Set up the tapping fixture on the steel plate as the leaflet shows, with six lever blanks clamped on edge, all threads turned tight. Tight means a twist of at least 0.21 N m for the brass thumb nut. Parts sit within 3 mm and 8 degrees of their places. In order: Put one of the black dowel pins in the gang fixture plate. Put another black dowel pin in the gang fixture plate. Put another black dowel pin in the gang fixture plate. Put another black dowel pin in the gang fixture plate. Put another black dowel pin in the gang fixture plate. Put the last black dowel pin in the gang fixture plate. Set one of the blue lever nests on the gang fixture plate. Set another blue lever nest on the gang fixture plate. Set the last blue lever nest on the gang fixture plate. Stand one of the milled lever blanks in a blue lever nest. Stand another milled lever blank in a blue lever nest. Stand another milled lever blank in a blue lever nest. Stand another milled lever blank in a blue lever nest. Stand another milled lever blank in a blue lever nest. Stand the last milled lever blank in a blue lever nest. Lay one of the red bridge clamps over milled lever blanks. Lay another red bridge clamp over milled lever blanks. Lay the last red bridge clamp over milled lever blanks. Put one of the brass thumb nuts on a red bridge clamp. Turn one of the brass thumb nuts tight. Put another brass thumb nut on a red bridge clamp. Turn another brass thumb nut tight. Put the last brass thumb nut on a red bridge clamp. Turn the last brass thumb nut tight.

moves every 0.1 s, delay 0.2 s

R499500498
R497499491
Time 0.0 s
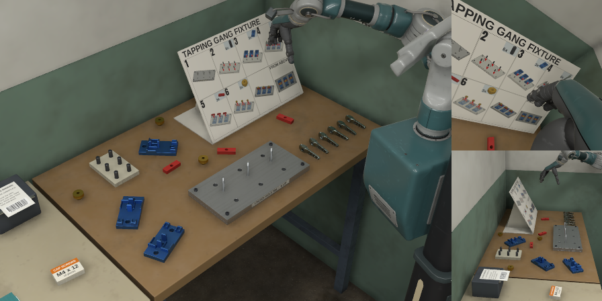C539 R541721638500600500460500592096t515488623i521606624m504606625r487607622l472604602e633692611

R494498480
R488495464
R484494450
R481494441
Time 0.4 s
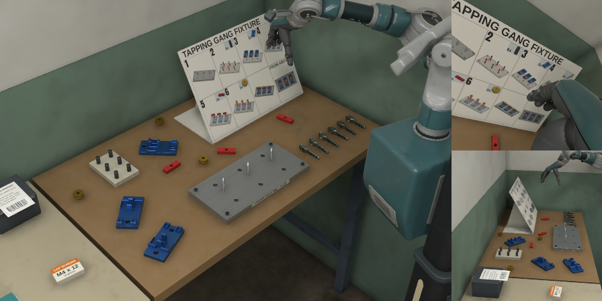C539 R540720633500600499460500592096t515488623i521606624m504606625r487607622l472604602e632691610

R481495439
R481494440
R481494440e473482481
R482494442e474478478
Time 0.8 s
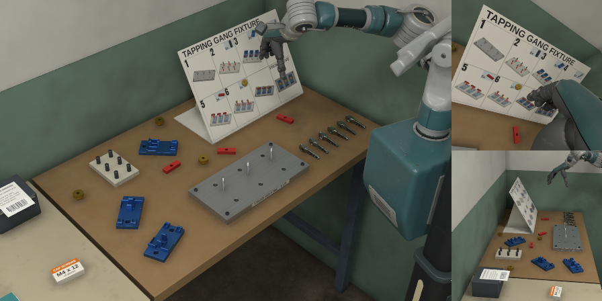C539 R532718610500600500460500592096t515488623i521606624m504606625r487607622l472604602e624687607

R484495446e477473474
R487496456e483473474
R490497468e489476477
R495498482e495484486
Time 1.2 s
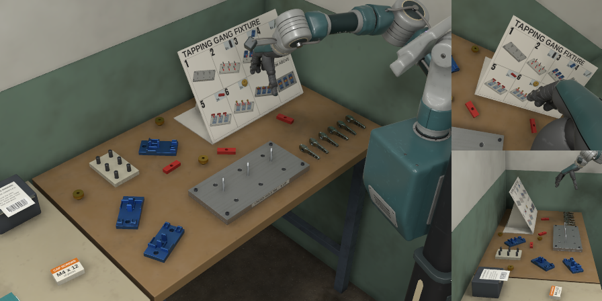C539 R525716587500600500460500592096t515488623i521606624m504606625r487607622l472604602e614678598

R498499493500500500500
hold
hold
hold
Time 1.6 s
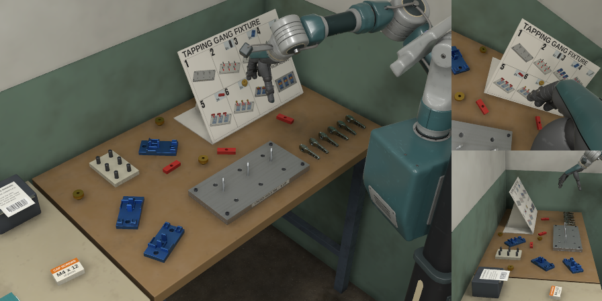C539 R523715581500600500460500592096t515488623i521606624m504606625r487607622l472604602e611671591

hold
hold
R501499498
hold
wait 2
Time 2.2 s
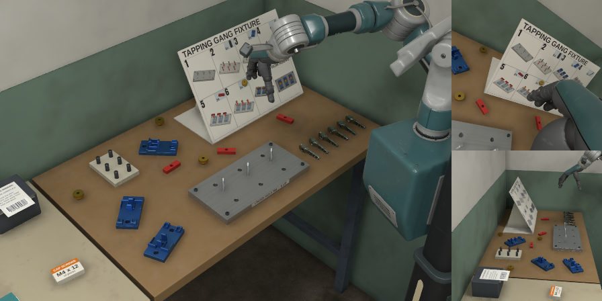C539 R524715581500600499460500592096t515488623i521606624m504606625r487607622l472604602e611671591

hold
R500501497499500500500
R499503495497499501500
R498507491494499501500e500504503
R498510488490499501500e501505504
R498513483486499501500e501507505
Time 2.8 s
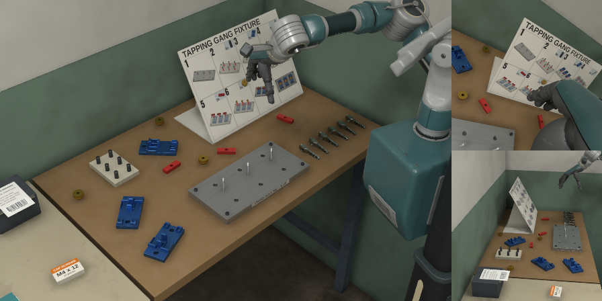C539 R523716580499600497459503591096t515488623i521606624m504606625r487607622l472604602e611671591

R497514478482499502500e501509507
R496514473479499503500e501511508
R496514469476499503500e501513510
R496512465472500503500e501515511
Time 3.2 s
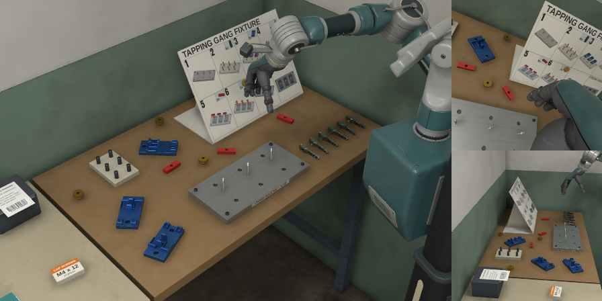C539 R522721572497597476458521588096t515488623i521606624m504606625r487607622l472604602e611674593

R495508462468502503500e502516511
R495503459465504503500e502518511
R494496459462505503500e503521512
R493488460460507503500e503523513
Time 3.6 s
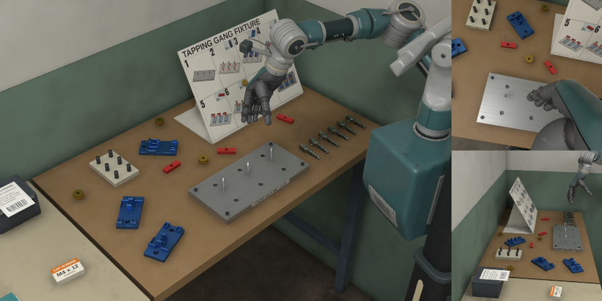C539 R520725556493579439458553574096t515488623i521606624m504606625r487607622l472604602e612679597

R492481463457510502500e504524513
R490473469454512500500e504525513
R487467479452514498500e506527513
R484463490451516497500e505529512
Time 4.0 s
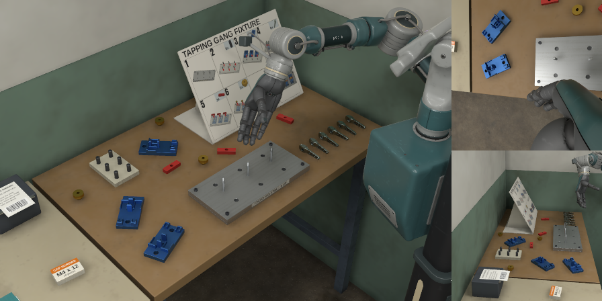C539 R516718539482533407462584538096t515488623i521606624m504606625r487607622l472604602e613687602

R482462503450519494500e507531512
R479462517449521492500e507532511
R477468530448522489500e508532510
R475475534449522485500e506527507
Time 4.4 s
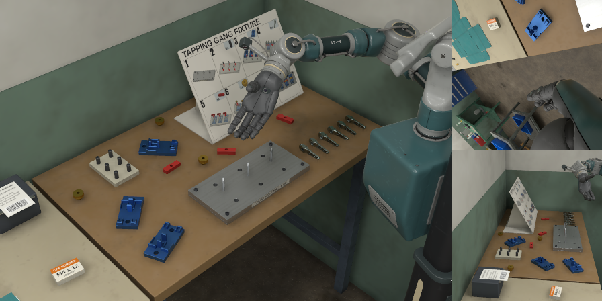C539 R508700537459471414470594482096t515488623i521606624m504606625r487607622l472604602e615698606

R474482523452522478500e499508501
R474489510456521473500e496492497
R477499503458520469500e495483495
R481512505459520468500
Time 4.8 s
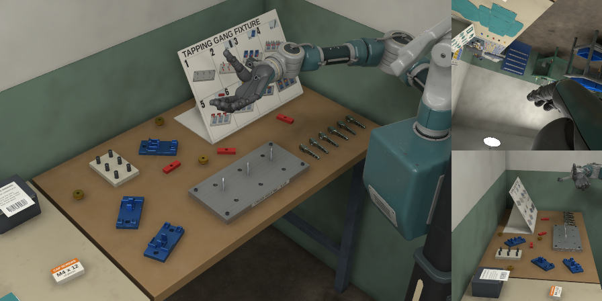C539 R497689551427442465477569432096t515488623i521606624m504606625r487607622l472604602e617706609

R487523507460522468500
R494532508462523468500
R501530510464525470500
R507518515467527474500
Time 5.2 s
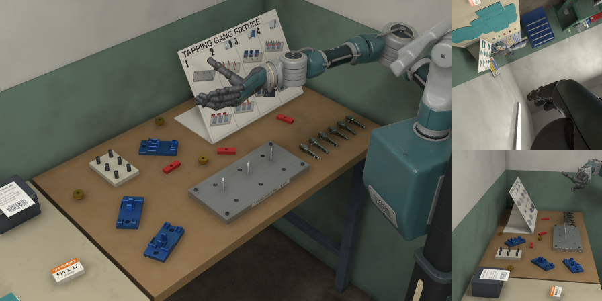C539 R489697556404476517476532408096t515488623i521606624m504606625r487607622l472604602e615699607

R513508519470529479500e503470491
R516510528467530481500e506478495
R519518537461531482500e509497503
R521526540457531482500e510512509
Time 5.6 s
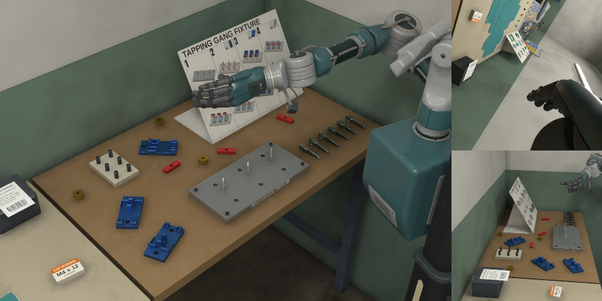C539 R493706564418524552447503415096t515488623i521606624m504606625r487607622l472604602e614690603

R524529535458529483500e509517510
R526527525462526483500e509515509
R527525516466523484500e508515508
R526522510470520485500
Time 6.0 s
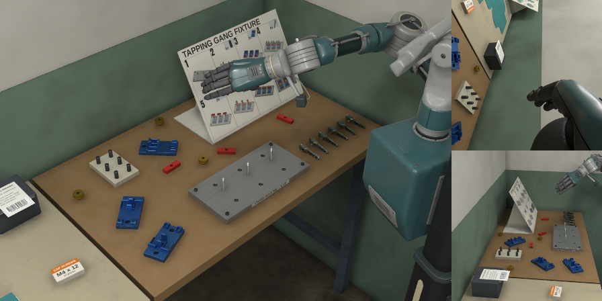C539 R504719579454573551415480451096t515488623i521606624m504606625r487607622l472604602e618692606

R524519506473518486500
R522516503476515487500
R520512501480513488500
R517510499484510490500
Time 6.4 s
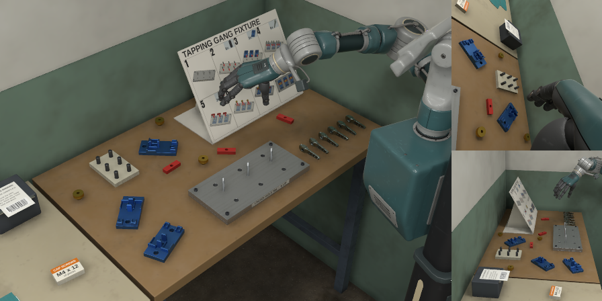C539 R515728582483596524402486485096t515488623i521606624m504606625r487607622l472604602e622697609

R513507498488508492500
R510505498491506494500e501508502
R506502498494503496500
R503501498497501498500
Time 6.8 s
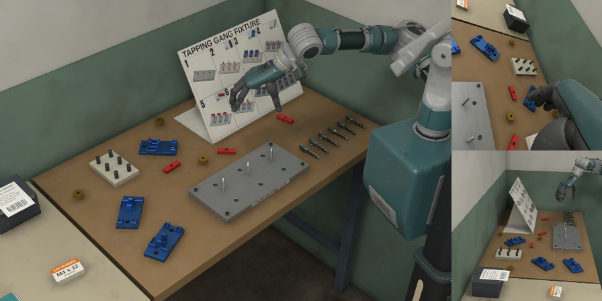C539 R522732581497600504400497501096t515488623i521606624m504606625r487607622l472604602e624700610

hold
hold
R499500499
hold
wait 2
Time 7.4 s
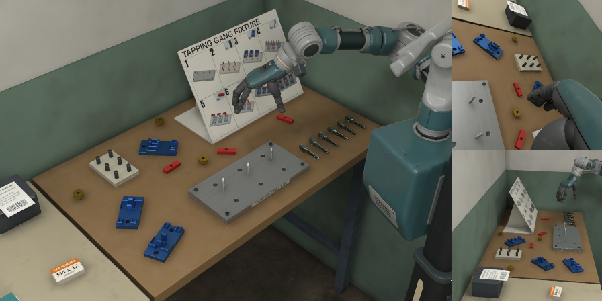C539 R524733581500600500400500503096t515488623i521606624m504606625r487607622l472604602e624701611

R499500499
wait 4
Rr500498500
Ri501500500m501500500r500475500l501490505
Ri502500500m502500500r501445484l504460505
Ri502500500r502441459l507438483
Rr502462446l506448457
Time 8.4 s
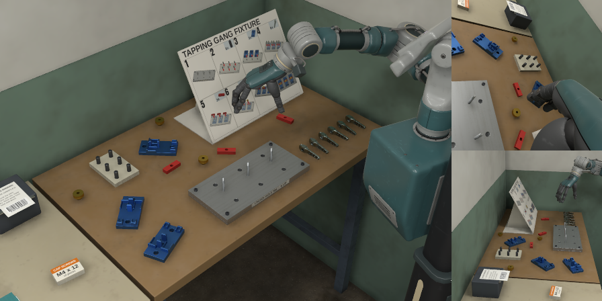C539 R524733581500600500400500503096t515488623i521606624m504606625r487600622l472602603e624701611

Rr502487462l503476456
Rl500498473
Rr500500496l500500493
Rl501500498
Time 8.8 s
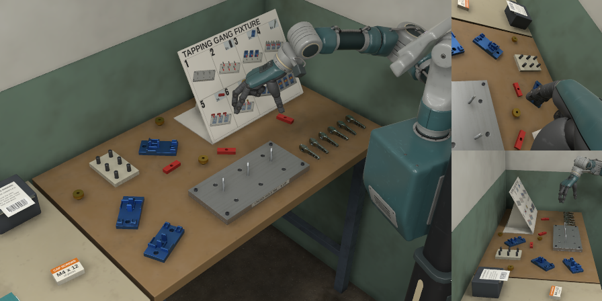C539 R524733581500600500400500503096t515488623i523606624m506606625r490540570l479538570e624701611

Rl501500498 B500505503
Rl501500498 B501514507
Rl500500499 B501524512
B501533516
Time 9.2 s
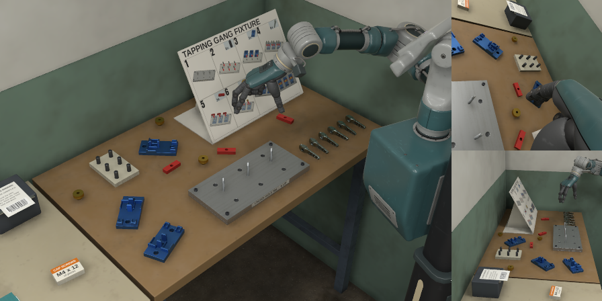C539 R523733581500600500400500502096t515488623i523606624m506606625r490540566l479539561e623701610

B501542520
R500500498 B501549523
B501555526
B501560529
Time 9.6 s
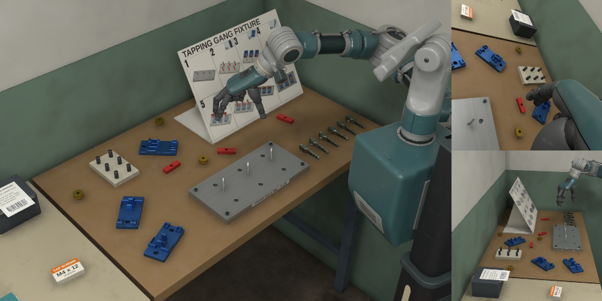C539 R508733572500600500400500498096t515488623i523606624m506606625r490540566l479538560e607701606

B501565532
B501568533
B500569534
B500568533
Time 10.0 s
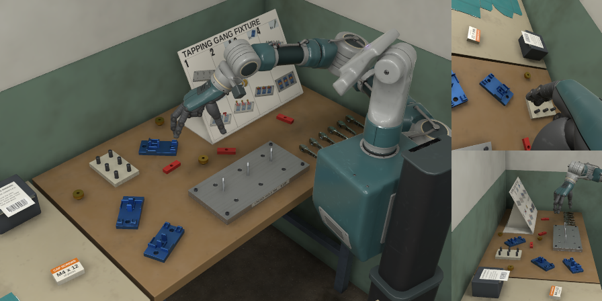C539 R481733554500600500400500490096t515488623i523606624m506606625r490540566l479538560e577701595

B500567533
B501565531
B501561530
B502555527
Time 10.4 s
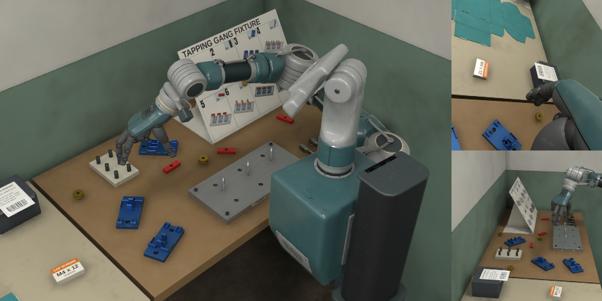C539 R451733529500600500402500481096t515488623i523606624m506606625r490540566l479538560e542701580

B501549524
B501541520
B501533516
B501524512
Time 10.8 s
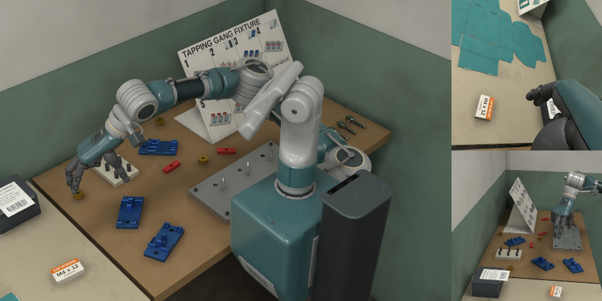C539 R427733506500600500404500473096t515488623i523606624m506606625r490540566l479538560e515701564

B501515507
hold
hold
hold
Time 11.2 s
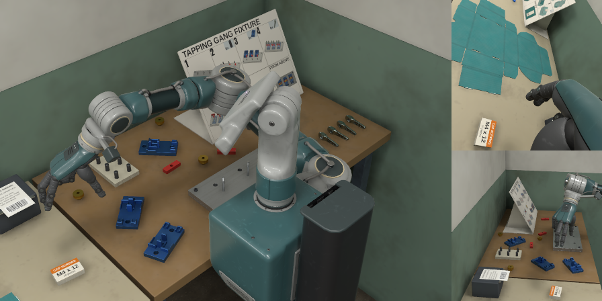C539 R417733495500600500405500470096t515488623i523606624m506606625r490540566l479538560e503701556

hold
hold
R499501500i501498501 B500500500
R499504510500502500500t500506501i500491501m500494500
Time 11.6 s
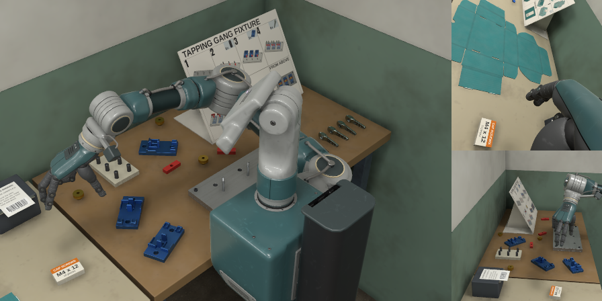C539 R418733496500600500405500470096t515488623i523606624m506606625r490540566l479538560e503701557

R499507523500504500500t500511501i500486501m500488500
R498512538500507501500t500511501i500488500m500488500
R497517548500509501500t500512500i500490500m500488500
R496519555500510501500t500513500i500489500m500488500
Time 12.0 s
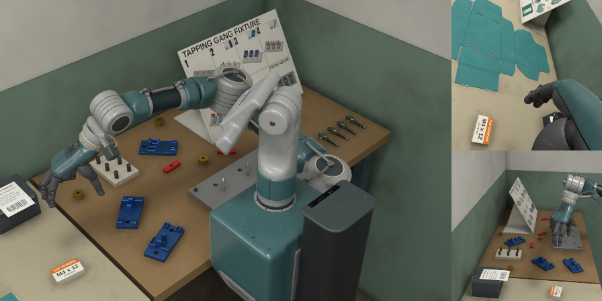C539 R417734500500600500404500472089t515494624i523596626m506600625r490540566l479538560e504703558

R496519556500510501500t500512500i500489500m500488500e521513514
R495518556500510501500t500513500i500489500m500488500e520510512
R496519555500510501500t500511500i500488500m500488500e517513510
R495518555501511501500t500510500i500488500m500488500e515513508
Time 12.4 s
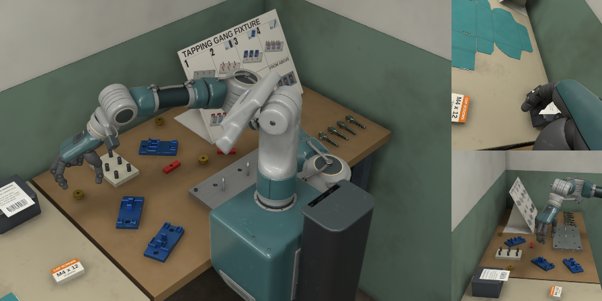C539 R416742522499600499401498485059t515509624i523582626m506585625r490540566l479538560e513709564

R496519555501511501500t500509500i500494500m500489500e511512506
R496518555501510501500t500509500i500495500m501495500
R496518555500510502500t500503500m501496500
R495519556500510502500t500504500m500498500
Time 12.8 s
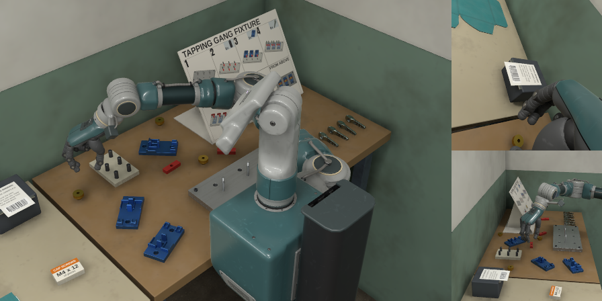C539 R414750545497600500400497500033t515521624i523569626m506570625r490540566l479538560e519713568

R495518556501511501500t500504499i500497499m500496499r500500499l500501499
R495519555501510501500t500502500i500499500m500499500r500501500
R495518554501510501500e493506497
R496518551501510501500i500501500
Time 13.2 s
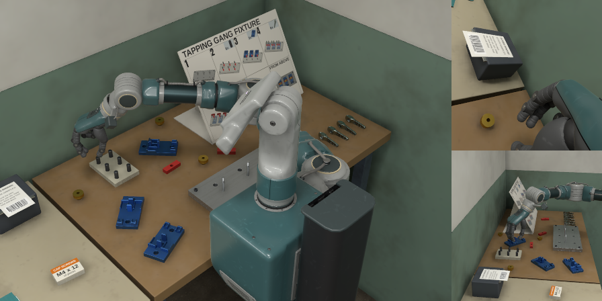C539 R412758568496600500401496514023t515527624i523566625m506566625r490540566l479539560e521718569

R497515544501509501500
R498516529501506501500
R499515516r500499500
R499509506
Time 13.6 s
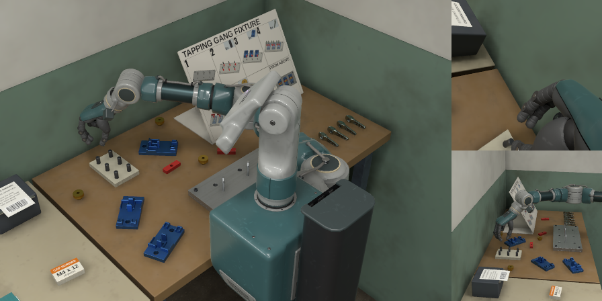C539 R410765590495600501404495527023t515528624i523566625m507565625r490541566l478539559e518721567

hold
R500499498
hold
hold
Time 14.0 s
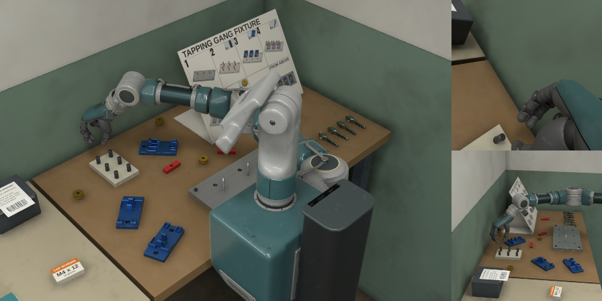C539 R410769594494600502405494529023t515528624i523566625m507565625r490540566l478539559e516724567

hold
R500510497500501500500
R499521496
R498528496
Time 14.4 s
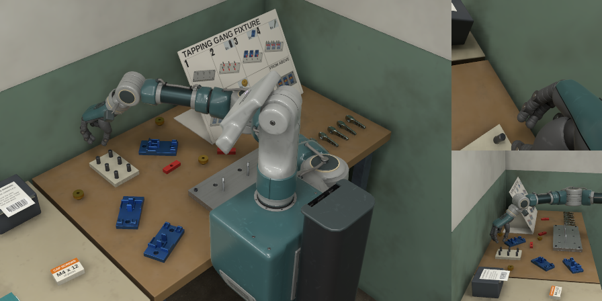C539 R410769594494600502405494529023t515528624i523566625m507565625r490540566l478539559e517724567

R498527497t500503500i500498500m500497500
R499523497t500506500i500496500m500495500
R500518498i500496500m500495500
R500510498t500505500i500496500m500495500
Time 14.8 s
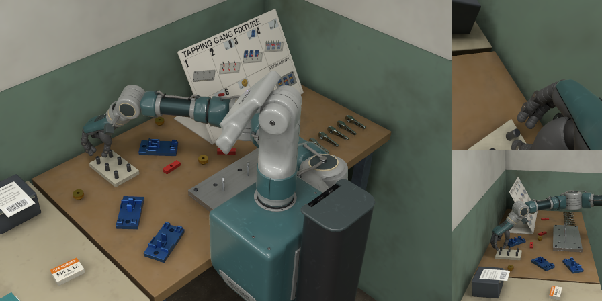C539 R409780593494600502405494530020t515529625i523565625m507564625r490540566l478539559e516729566

Rt500505500i500496500m500495500
Ri500496500
Rt500502499i500499500m500498499
Rt500505498i500498499m500497498r500501499l501500499
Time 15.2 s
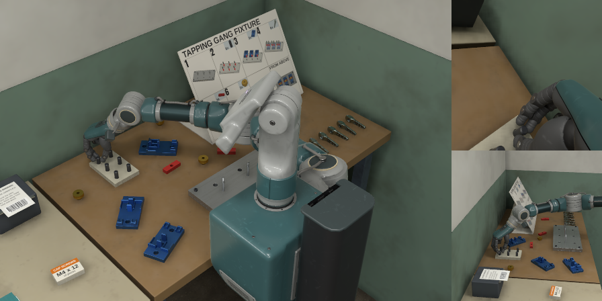C539 R409784593494600502405494530008t515536625i524560625m507558626r490540566l478539559e515731565

Rr500500497l501500497
Rt500504499
Rt500505499r500500497
Rt500506498i499498499m499497499r500500497l500500498
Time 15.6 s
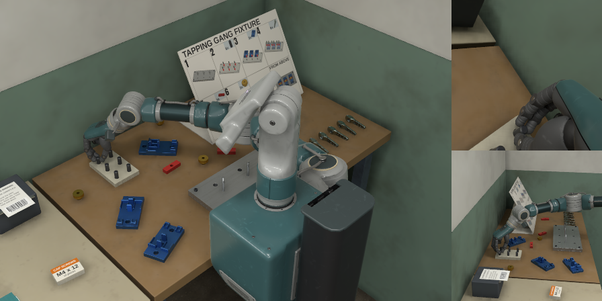C539 R409784593494600502405494530005t515537624i524558625m507557625r490540564l479539557e515731565

Rl500500498
R501498498t500506498i499497499r500500497l500501498
Rr500500497l501501498
Rl501501498
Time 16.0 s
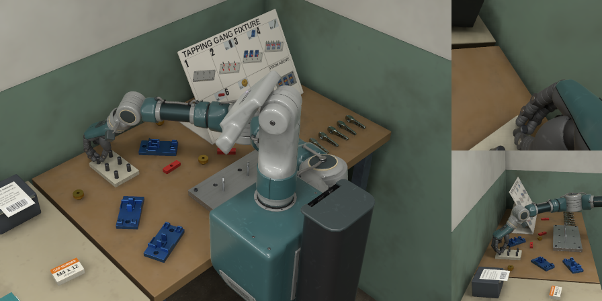C539 R409784593494600502405494530004t515538624i523559625m506556625r490540561l479540555e515731565

Rr500501498l500501498
hold
hold
R501487498r500501499l500500499
R503475499e503486503
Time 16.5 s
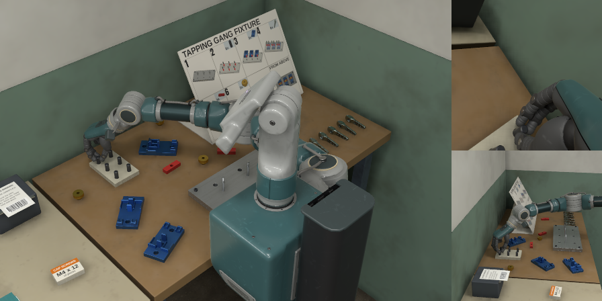C539 R409784593494600502405494530004t515538624i523558625m506556625r490541558l478541552e516731565

R515468499500496500500
R531473500500490500500r499501499
R548483502500485500500
R558493502500483500500t500507498i500496499m500496499r500501499
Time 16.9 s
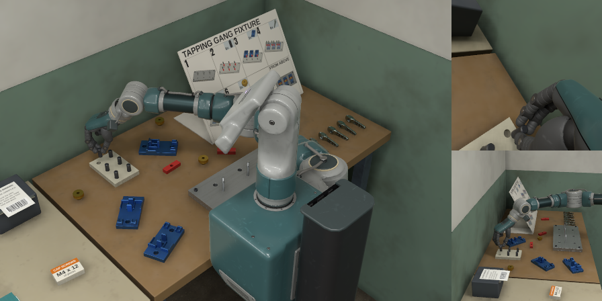C539 R413775593494600502404494527004t515538624i523558625m506556625r490541557l478541551e518727567

R562500501500481500500t500508498i499495499r500501499
R562501501501481500500t500508497m500496498e554506508
R562502502500480500500t500509497i499494498m500496498l500501500e551505504
R562502502500480499500
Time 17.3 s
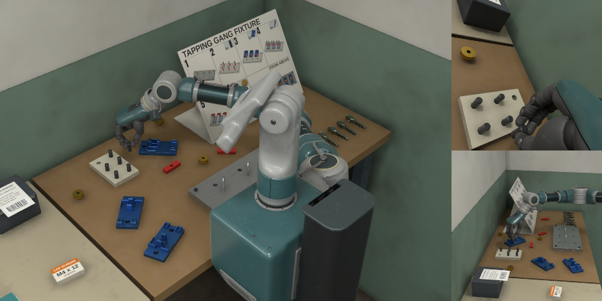C539 R436772594493600500400493503003t515538624i523558625m506555625r490543556l478541551e540728574

R562502502500480499500
R562501501500481500500
R562501501500481500500
R562501502500481499500
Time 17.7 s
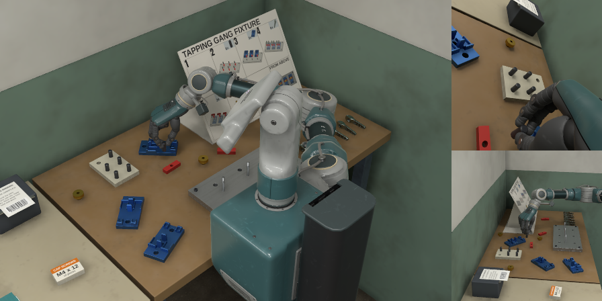C539 R461772596493600499403493476003t515539624i524558625m506555625r490543556l478542551e560730574

R562501502500480499500
R562502502499480499500e532495491
R562502502499480500500
R562501502500481499500
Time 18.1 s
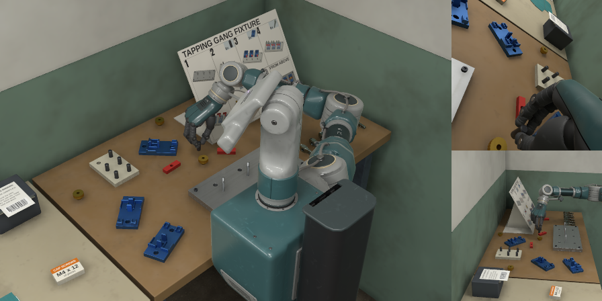C539 R486773597493600498413493451003t515539624i524558625m506555625r490543556l478542551e576730571

R562501502500481499500
R561501502500481499500
R558502502500481500500
R552503501500483500500
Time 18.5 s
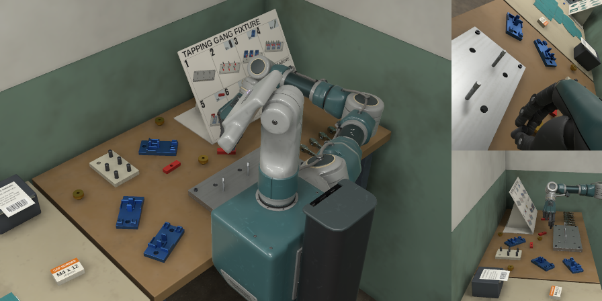C539 R511773598494600496429493430003t515539624i524558625m506555625r490543556l478542551e588728567

R537507501499488499500
R522509500499493499500
R509507499
Rt500505499i499496499m500498500
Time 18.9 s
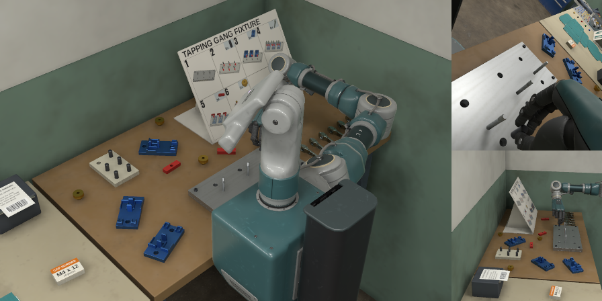C539 R529775599495600494445492417003t515539624i524558625m506555625r490543556l478542551e595726564

hold
R500500499
R500500499500500499500t500504499m500498499r500500501l501499501
R498501501499499496500t500503499i499498499m500499499
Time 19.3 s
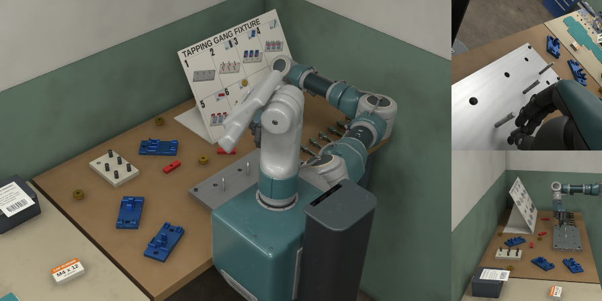C539 R531776599495600493446492416003t515538624i524558625m506555626r490543556l478542551e596727564

R496502503498499494500t500502499r500499502l501499502
R495504502r500499502
R498506500499500498500r500499502l500499502
R501507498t501505499
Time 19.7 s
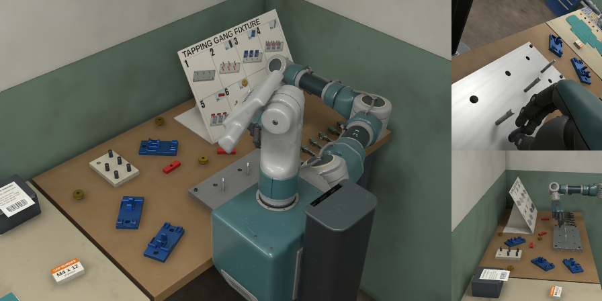C539 R530777600501600491446493416004t515537624i523558625m506555625r490542558l479541552e593728565

R501506499t501506498i500497499
R500508499m500498499r500501499l501501499
R500510499i499496499r500501498
R500508499l500501498
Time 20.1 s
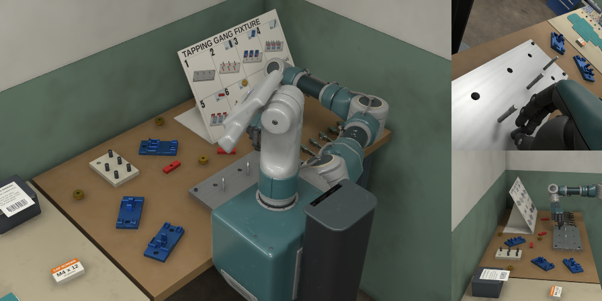C539 R530780600502600491446493416004t515538624i524558625m506556625r490541559l478540554e591729566

Rt501507498i499495498m500497499r500501498
R500502498t501508498i499494498
Rt501509497l500500499
R501501498r500500499
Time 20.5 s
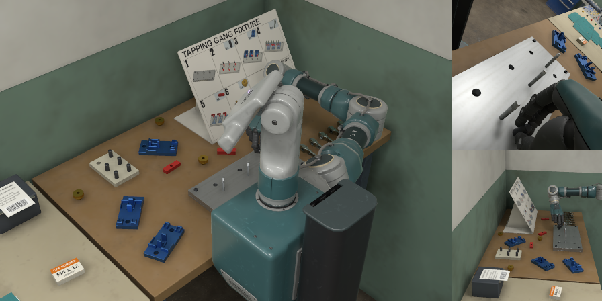C539 R530782600501600491446493416003t515538624i524557625m506555624r490543557l478541552e591730566

R501497498
R500493498
Re500494501
Rt500504499i499496499m500499500
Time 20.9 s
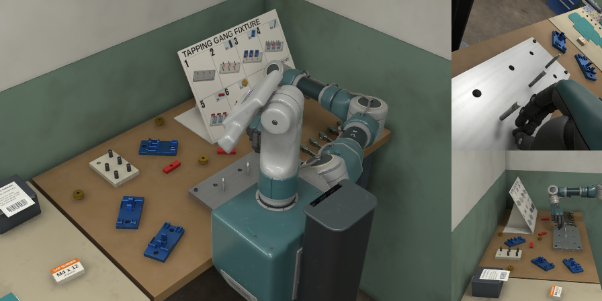C539 R530782600502600491446493416002t515539623i524558625m506555625r490543556l478541551e591729566

R500498499
hold
R500499499501500501500t501504499r500500501l501500501
R501498498503500505500
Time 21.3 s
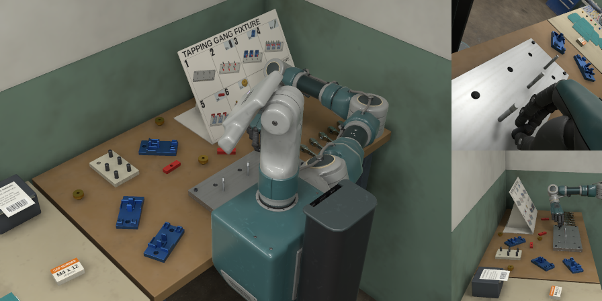C539 R530780600502600491446493416003t515538624i524558625m506555625r490543556l478541551e591728566

R501497497504500508500t501503500i499497499r500499502l501500502
R501498498503501506500t500503499
R500501499501500503500i499498499m501500500r500499502l500499502
R499504499500500501500t500503499
